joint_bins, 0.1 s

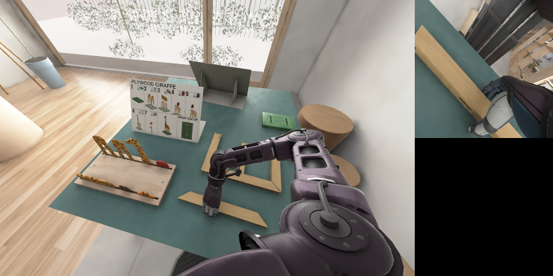R joints 57 55 -95 117 -83 65 88, 269 -130 815, 3 4 -100, -81 58 0, 58, tips 12 4 104, 18 75 106, 3 75 105, -10 75 102, -23 77 91. Torso joints 689. Base. Head -24 48. Camera 122 -35 1408, 61 -27 -75, -41 -91 0

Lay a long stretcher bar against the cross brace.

128 128 128 128 128 128 128 141 129 139 128 128 117 128 128 120 128 128 118 128 128 128 128 128 128 128 128 128 128
